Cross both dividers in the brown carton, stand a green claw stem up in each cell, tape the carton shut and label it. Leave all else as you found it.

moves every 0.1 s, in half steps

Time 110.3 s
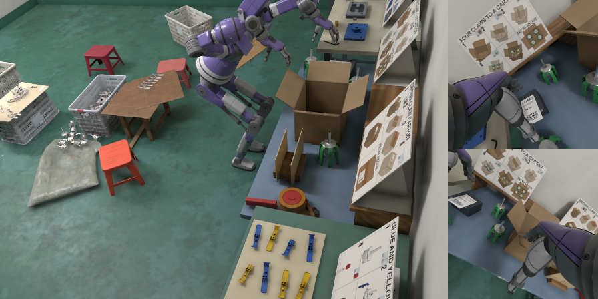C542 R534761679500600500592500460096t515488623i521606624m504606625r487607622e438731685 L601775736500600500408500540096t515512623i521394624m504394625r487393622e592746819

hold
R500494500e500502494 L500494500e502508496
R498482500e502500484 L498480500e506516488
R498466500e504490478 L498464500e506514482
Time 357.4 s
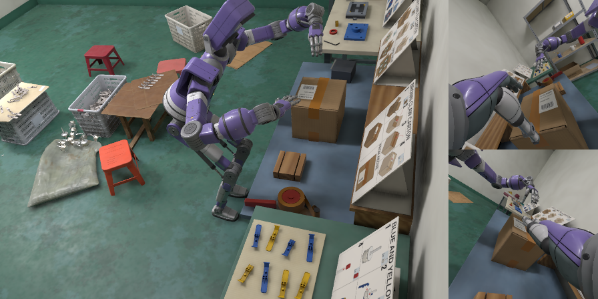C542 R530776586520594528555466576029t555604574i527643597m504653602r483641602e439758553 L577756676495588453510547588096t515512623i521394624m504394625r488393622e542765763

hold
Rr500503496
hold
Rr500499500
Rr500503496
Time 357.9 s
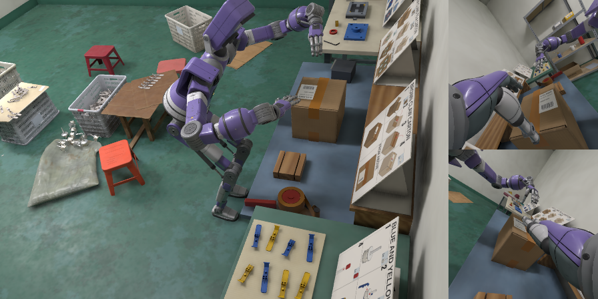C542 R530776586520594528555466576029t555604574i527643597m504653602r483640603e439758553 L577756676495588453510547588096t515512623i521394624m504394625r488393622e542765763

done
